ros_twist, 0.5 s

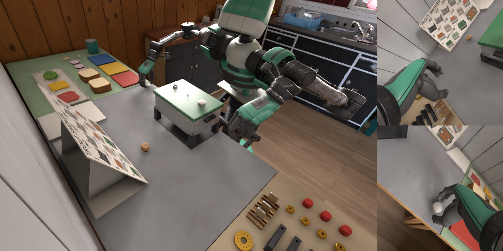R 457 -344 24, 0 1 -100, 94 34 0, 45, tips 15 17 124, 23 77 125, 6 77 125, -10 40 66, -21 39 60. L 485 405 231, 0 0 -100, -97 26 0, 45, tips 15 -17 124, 24 -77 125, 6 -76 126, -10 -40 66, -21 -39 60. Base. Camera 904 668 638, -47 -60 -65, -82 57 7

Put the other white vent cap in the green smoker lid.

right_twist: {linear: {x: 0.000, y: -0.001, z: -0.009}, angular: {x: 0.00, y: 0.00, z: 0.00}}
right_gripper: {position: 0.036}
right_thumb: {thumb_x: 0.000, thumb_y: 0.010, thumb_z: 0.000}
right_index: {index_x: 0.000, index_y: -0.010, index_z: 0.000}
right_middle: {middle_x: 0.000, middle_y: -0.011, middle_z: 0.000}
right_ring: {ring_x: 0.000, ring_y: 0.000, ring_z: 0.000}
right_little: {little_x: 0.000, little_y: 0.000, little_z: 0.000}
left_twist: {linear: {x: 0.000, y: 0.000, z: 0.000}, angular: {x: 0.00, y: 0.00, z: 0.00}}
left_gripper: {position: 0.044}
left_thumb: {thumb_x: 0.000, thumb_y: 0.000, thumb_z: 0.000}
left_index: {index_x: 0.000, index_y: 0.000, index_z: 0.000}
left_middle: {middle_x: 0.000, middle_y: 0.000, middle_z: 0.000}
left_ring: {ring_x: 0.000, ring_y: 0.000, ring_z: 0.000}
left_little: {little_x: 0.000, little_y: 0.000, little_z: 0.000}
cmd_vel: {linear: {x: 0.000, y: 0.000}, angular: {z: 0.000}}
